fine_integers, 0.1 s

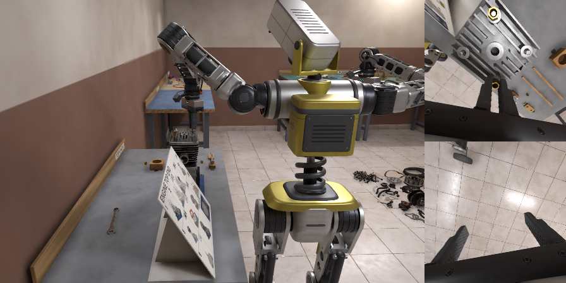R 400 -340 1142, 1 0 -100, 87 50 1, 100. L 371 398 1054, 0 0 -100, 85 53 0, 12. Base. Camera -977 339 1431, 95 -2 -32, -2 -100 0
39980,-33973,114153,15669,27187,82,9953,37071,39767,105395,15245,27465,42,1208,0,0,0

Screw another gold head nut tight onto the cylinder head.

40029,-33943,114145,15667,27190,75,9953,37176,39795,105296,15722,27194,42,0,5,1,0
